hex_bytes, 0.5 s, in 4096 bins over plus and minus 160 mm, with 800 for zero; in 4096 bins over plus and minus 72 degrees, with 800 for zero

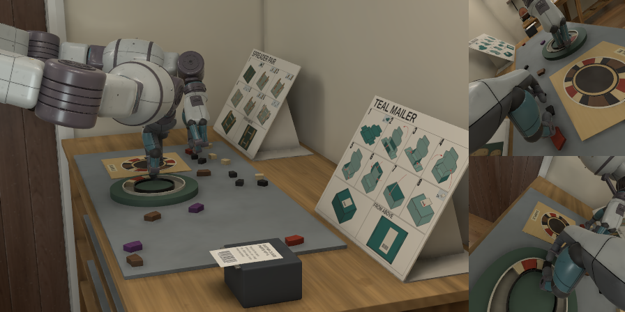R -221 578 1928, -2 99 -13, -15 13 98, 7, tips 24 37 133, 27 74 136, 9 55 81. L -124 586 2172, 0 100 1, -28 0 96, 14, tips 24 -34 133, 26 -82 135, 9 -54 93. Base. Camera 1506, -1 27 96, 100 2 0

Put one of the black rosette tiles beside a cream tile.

8147F88447577FD7CBFFF8008008008008008008008008008237F78888007FF80EE16800800800800800800800800800800800800
